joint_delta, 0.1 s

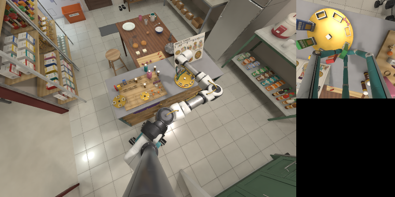R joints 93 117 -95 103 84 -88 -60, 190 -767 115, -2 -7 -100, 69 72 -6, 11, tips 0 -19 199, 6 5 198, -8 5 197. Torso joints 401. Base. Head -50 68. Camera 22 -57 1041, 24 -28 -93, -76 -65 0

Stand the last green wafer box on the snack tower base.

R500500492497502511503489t500513497i499490498m500493499 B500500500 E500500
